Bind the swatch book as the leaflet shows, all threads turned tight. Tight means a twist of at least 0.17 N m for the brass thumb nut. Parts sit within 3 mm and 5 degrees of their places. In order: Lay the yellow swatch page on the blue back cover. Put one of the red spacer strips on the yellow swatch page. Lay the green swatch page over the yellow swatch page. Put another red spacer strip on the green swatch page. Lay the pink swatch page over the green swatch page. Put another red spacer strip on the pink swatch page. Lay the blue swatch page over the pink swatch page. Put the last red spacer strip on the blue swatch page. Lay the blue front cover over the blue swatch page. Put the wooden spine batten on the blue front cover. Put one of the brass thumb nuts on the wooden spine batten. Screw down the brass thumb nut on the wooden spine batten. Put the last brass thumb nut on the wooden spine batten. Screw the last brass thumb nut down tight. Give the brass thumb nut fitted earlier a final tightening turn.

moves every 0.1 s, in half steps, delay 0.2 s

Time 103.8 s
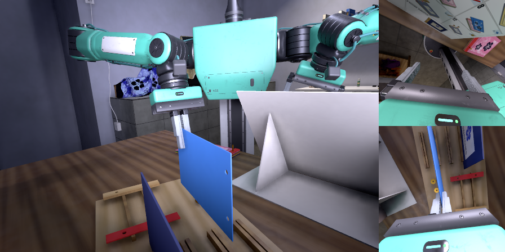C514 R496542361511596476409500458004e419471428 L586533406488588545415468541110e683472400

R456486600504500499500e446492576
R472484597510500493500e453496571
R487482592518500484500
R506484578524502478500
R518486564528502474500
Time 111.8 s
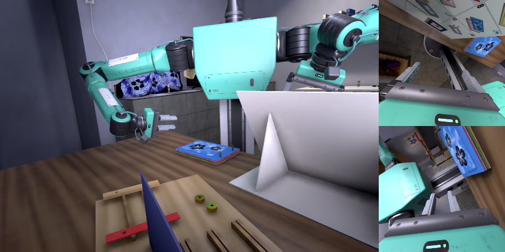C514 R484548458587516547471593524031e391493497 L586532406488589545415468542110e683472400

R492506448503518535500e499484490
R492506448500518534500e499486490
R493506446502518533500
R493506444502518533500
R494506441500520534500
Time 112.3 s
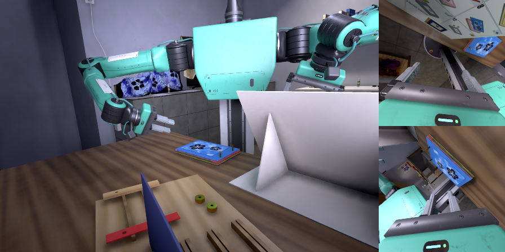C514 R481550443584541534448579533031e390488496 L586533406488589545415468542110e683472400

R493506439500520534500
R495506437500520534500
R496506434501520531500
R495506432500520532500
R497506432500522534500
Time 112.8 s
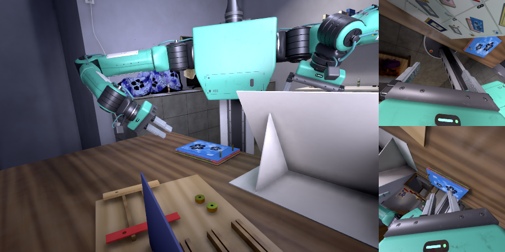C514 R479552425572567520433558546031e391486487 L586532406488589545415468542110e683472400

R500506427500522532500
R502506422501522531500e516476424
R504506419501522531500
R504506415500524532500
R508506412499524530500
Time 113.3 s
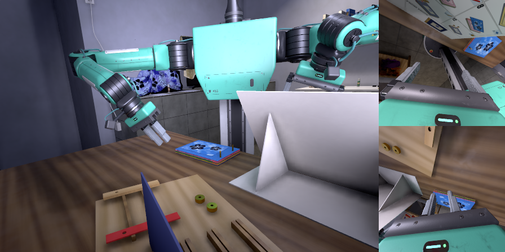C514 R479554404552585509429537560031e394481469 L586533406488589545415468542110e683472400

R509506409501524529500
R511506404501526529500
R513508402500526527500
R516508398500526527500e569476400
R516508398502526527500
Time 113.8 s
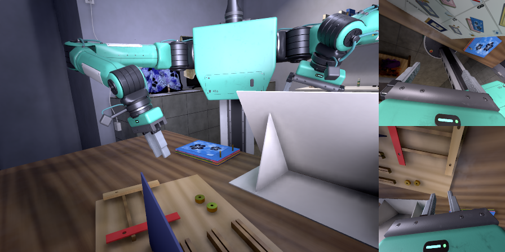C514 R481556378528596501437518576031e406476444 L586533406488589545415468542110e683472400

R519506395502526527500
R519510400503526524500
R518518412503524522500
R514530431502518518500
R506538458499510511500
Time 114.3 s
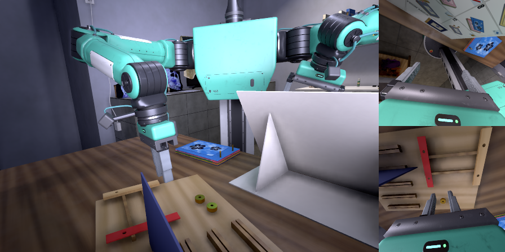C514 R485559353507600500452504588031e424473424 L586533406488589545415468542110e683472400

R501538483499504504500
R497528499
R498514501
hold
hold
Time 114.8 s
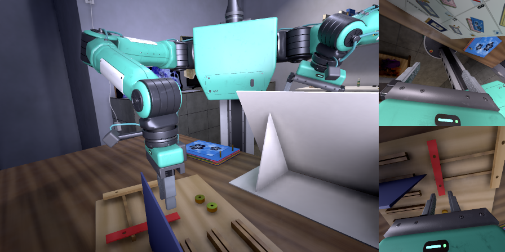C514 R486568345500600500458500591031e436478415 L586532406488589545415468542110e683472400

R501500504500502500500
hold
R499498503
hold
hold
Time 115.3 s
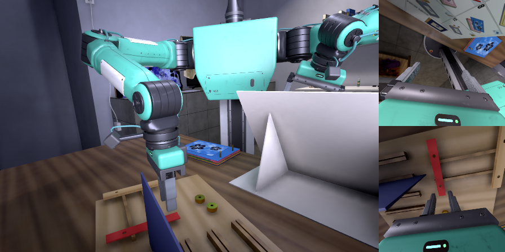C514 R486568345500600500459500591031e436478415 L586533406488589545415468541110e683472400

hold
R497498503
hold
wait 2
R501512502
R503528501
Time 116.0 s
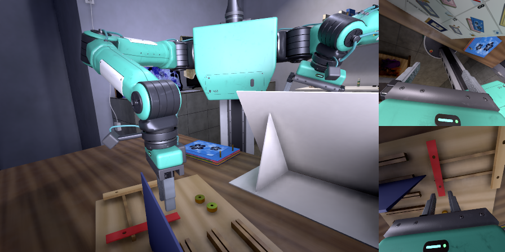C514 R486568345500600500459500591031e435478415 L586533406488589545415468541110e683472400

R503532501
R503528501
R501524502
R499522503
hold
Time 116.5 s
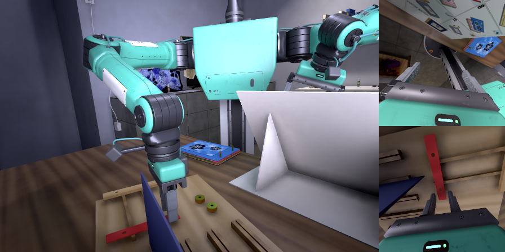C514 R487575345500600500459500591031e437482414 L586533406488589545415468541110e683472400

R501504502
R501498502
R499498503500498500469
R499498503
hold
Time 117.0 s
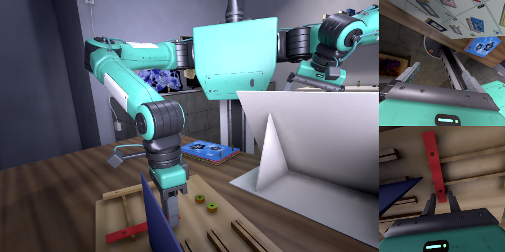C514 R487577345500600500458500591021e437484414 L586533406488589545415468542110e683472400

hold
R499486503
R499462503
R501440510497500499500
R506428525497498497500
R514438550498494492500e466462524
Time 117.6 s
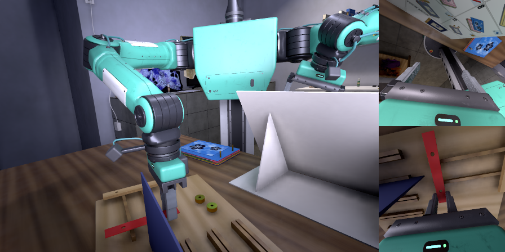C514 R487572345500600500458500591021e437482414 L586533406488588545415468541110e683472400

R524464576496488489500e456472533
R530490593496486487500
R535502602496486487500
R536502600494488487500
R538504599494488489500
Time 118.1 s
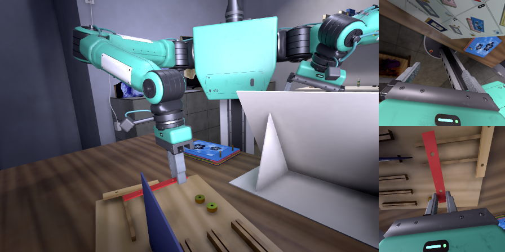C514 R493563363509600496451507587021e426473422 L586533406488588545415468541110e683472400

R542504598495488491500e478502522
R545504597498488492500e487498512
R549502594498488494500
R552502592497488497500
R558502589497488499500
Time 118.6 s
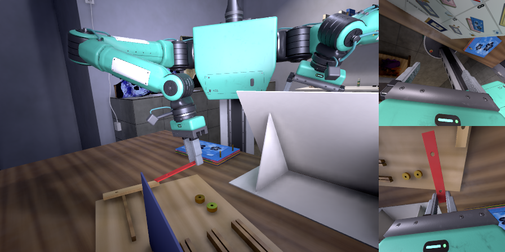C514 R506564391518598493442516580021e418473430 L586532406488589545415468541110e683472400

R563500587499490503500e535504466
R566498582502492506500e553504454
R571498578503492510500e570508442
R574498575504492511500e584508435
R577494572504492513500e604504431
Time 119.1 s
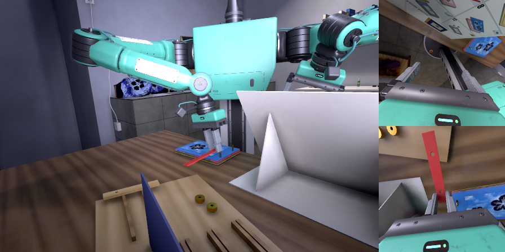C514 R523564413515599495434514574021e428476420 L586533406488588545415468541110e683473400

R576498568505492515500e614506435
R576496562505494515500
R564502549504496513500
R541514535502496508500
R519518519503498503500
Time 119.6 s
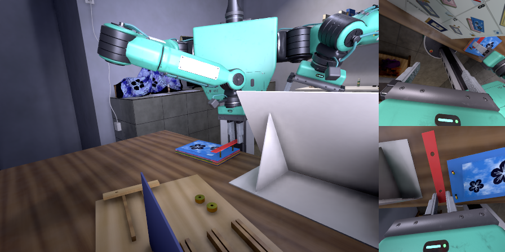C514 R541563428503600499429503570021e453477406 L587533406488589545415468542110e683472400

R507512508
R503504503
R501502504
hold
hold
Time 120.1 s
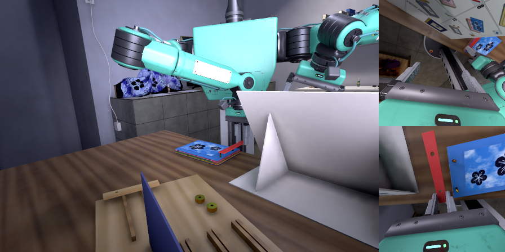C514 R545567432500600501428500570021e463481403 L586533406488589545415468542110e683472400

R499498503
R499498503498500501500
hold
hold
hold
hold
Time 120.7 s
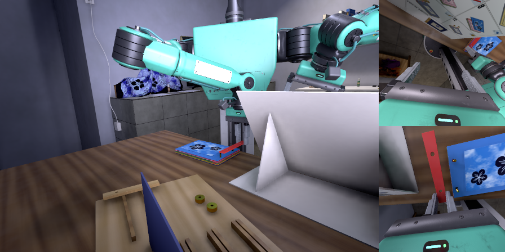C514 R546567432500600500428500570021e464481403 L586533406488589545415468541110e683472400

hold
R501500502
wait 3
R491502519
R482506537
R479508547e498506501
R481508546
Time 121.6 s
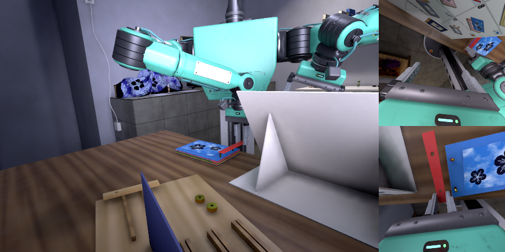C514 R544568435500600500428500570021e464482403 L587533406488588545415468541110e683472400

R484510536
R489512525
R495512512
R497512505
R498510501
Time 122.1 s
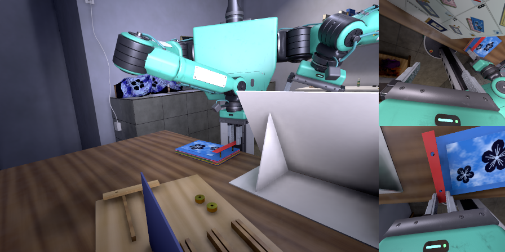C514 R541571443500600500428500570021e464485403 L586533406488589545415468541110e683472400

R498508501500502500500
R501504502
R501502502
hold
hold
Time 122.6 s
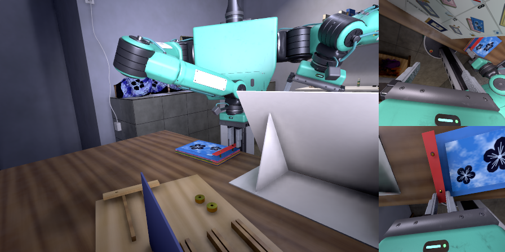C514 R541573443500600500429500570021e464486403 L586533406488589545415468541110e683472400

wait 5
R499500503
R497502503
R497504505e495514504
R499508503e491522505
R501510502e487530506
R498508501e488530508
R499504503e491518505
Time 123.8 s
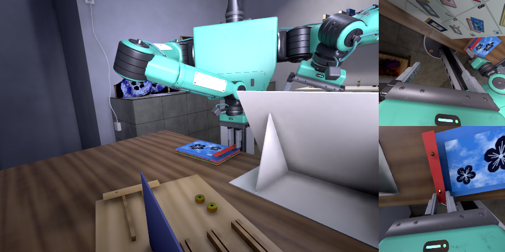C514 R541574443500600500429500570021e463491404 L586533406488589545415468541110e683472400

hold
hold
hold
R499502503
R499506503500500500511
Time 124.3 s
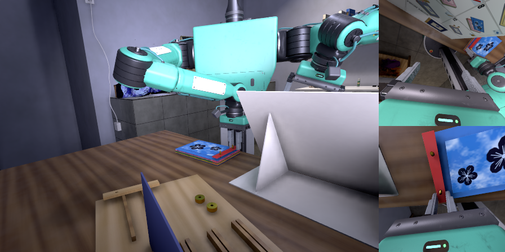C514 R541575443500600500429500570021e462493404 L587533406488589545415468542110e683472400

hold
hold
hold
R498496501
R498474501
R496448499500500500508
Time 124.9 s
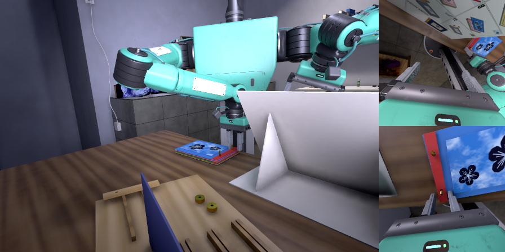C514 R541576443500600500429499570032e462494404 L586533406488589545415468541110e683472400

R482428489501500497500e462442506
R466422473505500496500
R446436454509500495500
R430454438510502493500
R423464430512502492500
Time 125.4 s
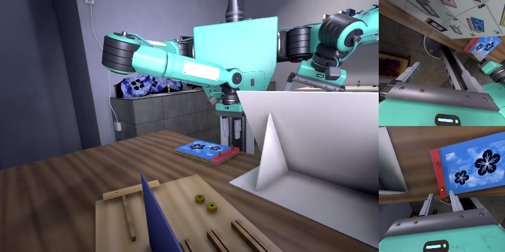C514 R536561439501600503429499570040e454483406 L587533406488588545415468541110e683472400

R425464429510502493500e397468571
R427464429510500491500e409468571
R429464428508498491500e428478565
R430466426506496492500
R432468423504494492500
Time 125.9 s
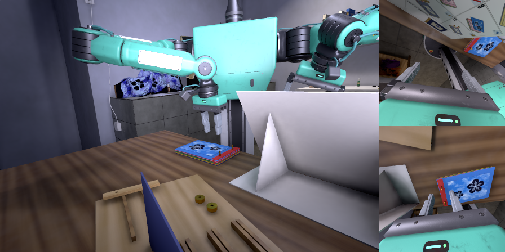C514 R517551420510599513429498571040e425473423 L586532406488589545415468541110e683472400

R432466419502490493500
R436466417500486494500
R441468414496482495500
R445470413492480496500
R448472409489474497500e503492497
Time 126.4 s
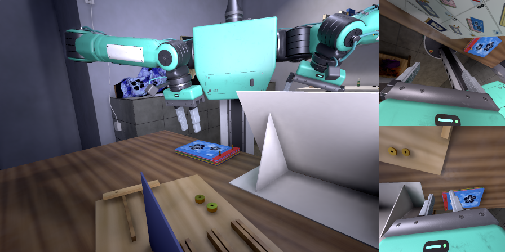C514 R497541395516597516422502563040e412471436 L586532406488589545415468541110e683472400

R453474404485470499500e511490488
R461478410483468499500
R468480414482466502500
R475484422482464502500
R483488428482466504500
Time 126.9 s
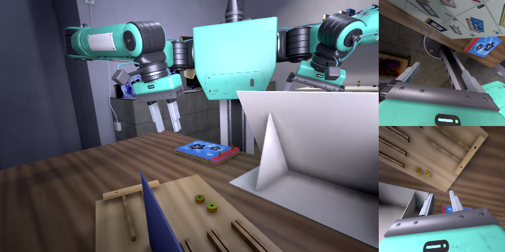C514 R486536373515599509410510542040e414470435 L586533406488589545415468542110e683472400

R485490433482466504500
R488490437480466504500
R491490438480466504500
R493490439480466504500
R494492441480466504500
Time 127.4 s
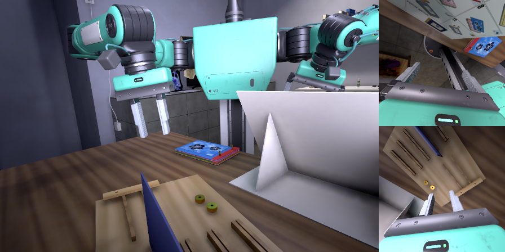C514 R481533352511599496401511506040e420470428 L586533406488589545415468542110e683472400

R494492443480466504500
R494492443481466506500e521502481
R495494445483466505500e523500480
R498500448483470505500
R499508452485472505500
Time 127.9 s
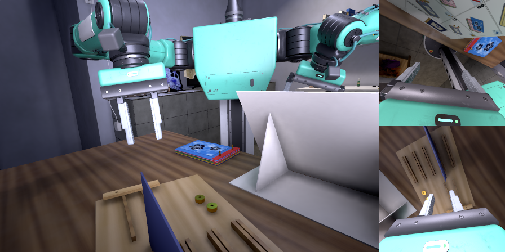C514 R480531336510598483404505473040e425470424 L586533406488589545415468542110e683472400

R501520464490482503500
R502532479494492500500
R503526491
R501514496498498501500
hold
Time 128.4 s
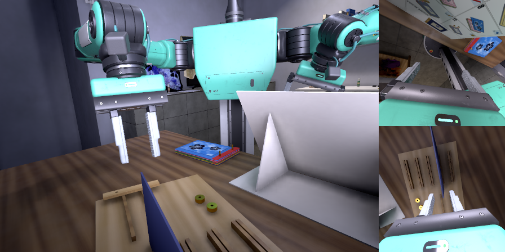C514 R480537327511597476409500459040e428474420 L586533406488589545415468541110e683472400

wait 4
R499498504
hold
hold
hold
R501518497
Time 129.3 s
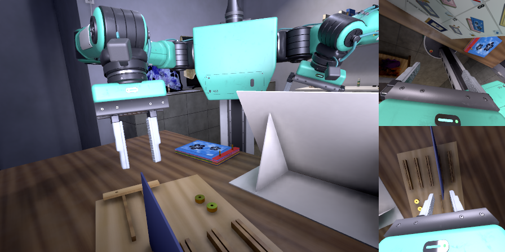C514 R480537326510597476409499458040e429475420 L586533406488589545415468541110e683472400

R504540492
R505554490499502498500
R505554488
R505548490
R505538494500500500500
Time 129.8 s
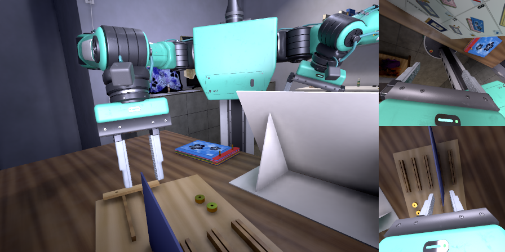C514 R481548324511597476409500459040e431480418 L586533406488589545415468541110e683472400

R501522497
hold
R501498502
R501496504500500500460
hold
